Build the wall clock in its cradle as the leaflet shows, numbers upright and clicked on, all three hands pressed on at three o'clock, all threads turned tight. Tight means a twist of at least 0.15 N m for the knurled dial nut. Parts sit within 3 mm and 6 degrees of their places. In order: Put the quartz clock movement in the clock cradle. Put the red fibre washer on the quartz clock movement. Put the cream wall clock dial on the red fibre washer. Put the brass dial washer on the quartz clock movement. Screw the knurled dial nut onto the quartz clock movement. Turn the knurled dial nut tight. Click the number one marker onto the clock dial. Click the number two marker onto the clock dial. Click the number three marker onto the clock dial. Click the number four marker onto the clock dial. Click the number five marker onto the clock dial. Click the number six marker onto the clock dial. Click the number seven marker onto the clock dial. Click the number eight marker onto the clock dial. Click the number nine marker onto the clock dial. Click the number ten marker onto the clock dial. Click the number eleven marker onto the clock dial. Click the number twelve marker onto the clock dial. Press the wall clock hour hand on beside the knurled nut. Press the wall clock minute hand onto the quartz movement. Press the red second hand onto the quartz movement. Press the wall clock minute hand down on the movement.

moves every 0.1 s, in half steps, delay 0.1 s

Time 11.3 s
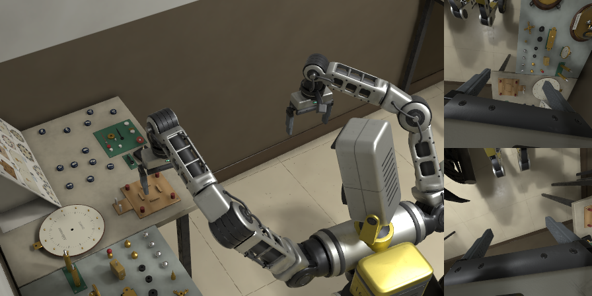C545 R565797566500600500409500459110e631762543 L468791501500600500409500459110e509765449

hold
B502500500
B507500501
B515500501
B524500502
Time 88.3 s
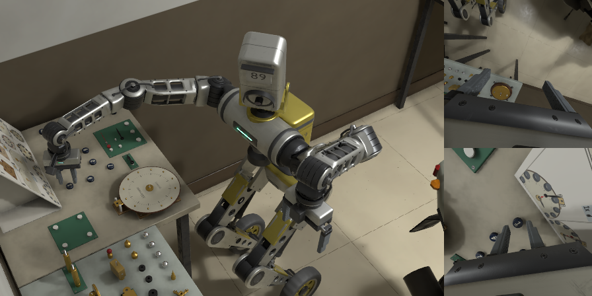C545 R376865569500600500401500489035e427812619 L553791463500600500563500423110e592765516

R500522500498508501500
R500528500
R500524500500504500500
R500514500
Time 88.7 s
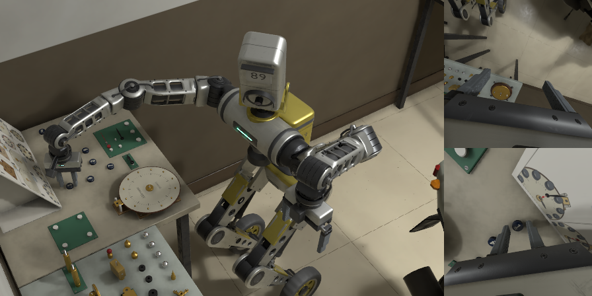C545 R376870568500600500400500493035e426813620 L553791463500600500563500423110e592765516

R500504500500500500465
R500500500
hold
hold
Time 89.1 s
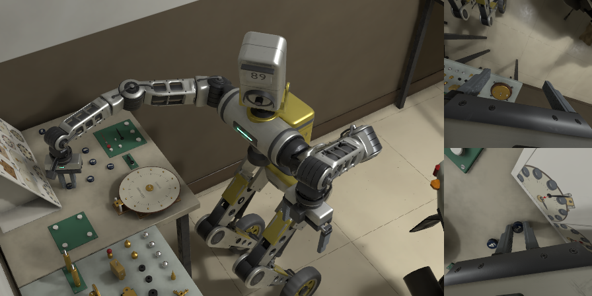C545 R376870569500600500400500493022e426814620 L553791463500600500563500423110e592765516

R500496500
R500482500
R506464498
R525438494500496500500
R551422489500494500500e505446528
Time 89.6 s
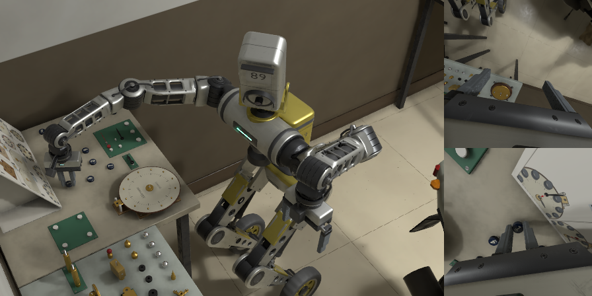C545 R376866568500600500400500493022e426812621 L553791463500600500563500423110e592765516

R583434485500494500500
R607460481502494499500
R621482478502492499500
R627496476499492498500
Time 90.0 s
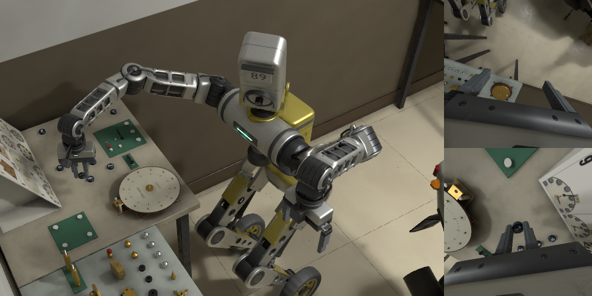C545 R392853565499600500401499489022e427802629 L553791463500600500563500423110e592765516

R625508475499494498500
R613518479499494498500
R577528485
R537532492499498498500
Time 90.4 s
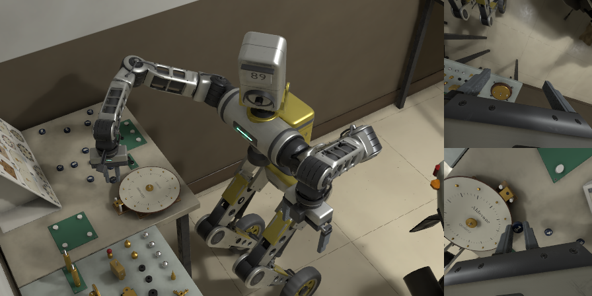C545 R418854561499600500401499483022e428798633 L553791463500600500563500423110e592765516

R511524496
hold
hold
R500506500
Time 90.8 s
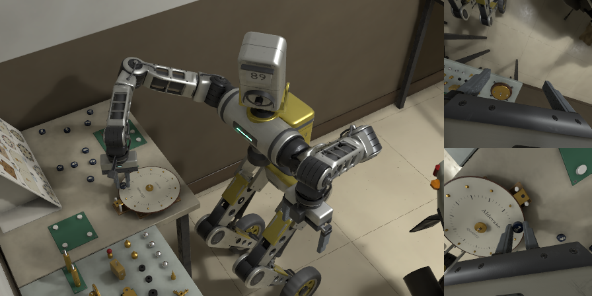C545 R423859560500600500402500482022e427800632 L553791463500600500563500423110e592765516

R500514500500502500500
R500518500
R501518502
R504528505504500499500e499504496
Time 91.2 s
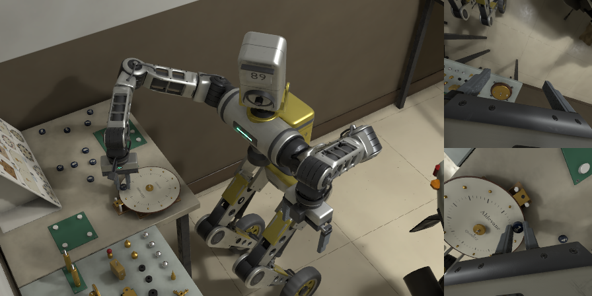C545 R423861560500600500401500483022e427801632 L553791463500600500563500423110e592765516

R507538508505500496500e497508492
R508540510
R508534510
R504516505503500497500
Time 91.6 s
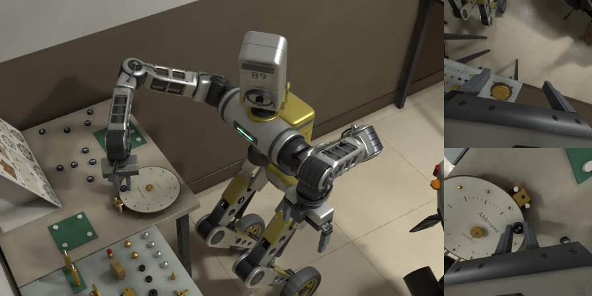C545 R423863560500600500401500484023e427801632 L554791463500600500563500423110e593765516

R500500500502500499500
R500496500500500500500
hold
hold
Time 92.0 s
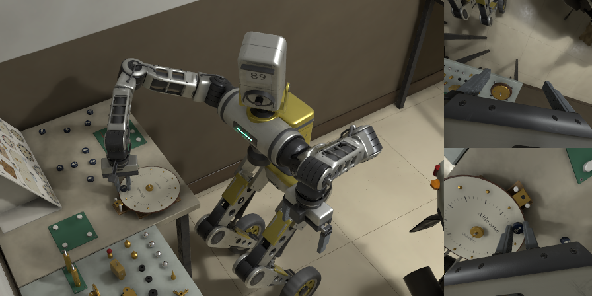C545 R423863560500600500401500484022e427801632 L553791463500600500563500423110e592765516

hold
R500498500500500500510
hold
hold
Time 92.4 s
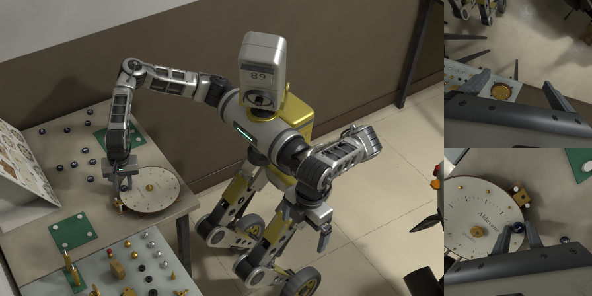C545 R423863560499600500401499484032e427801632 L553791463500600500563500423110e592765516

hold
R498498501
R498484501500502500500
R494468506500508500500
R473460532500528500500
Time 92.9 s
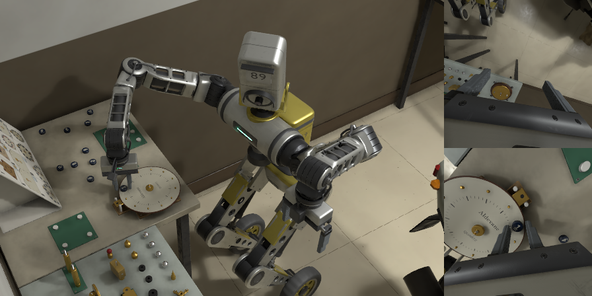C545 R423860560500600500401499485032e427800632 L553791463500600500563500423110e592765516

R447462562500550500503
R427474584500564500500
R417488593500568500500e503502571
R416500596502570499500e505504566
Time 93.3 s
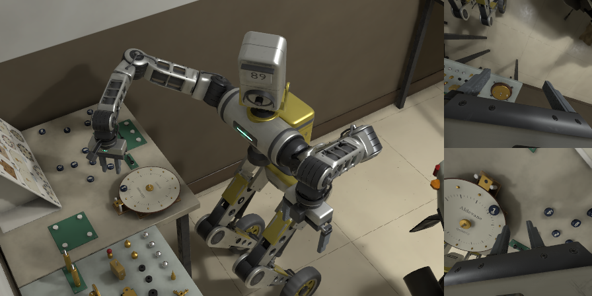C545 R411854574499600500403500522035e427799642 L553791463500600500563500423110e592765516

R418510595500568500500
R426528586500566500500
R438546572500560500500
R462550542502540499500
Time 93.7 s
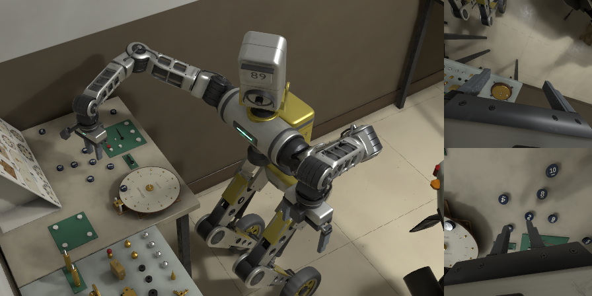C545 R392859595500600499429500570035e428803657 L553791463500600500563500423110e593765516

R484542516503520501500
R499524503501508502500
R502508499
hold
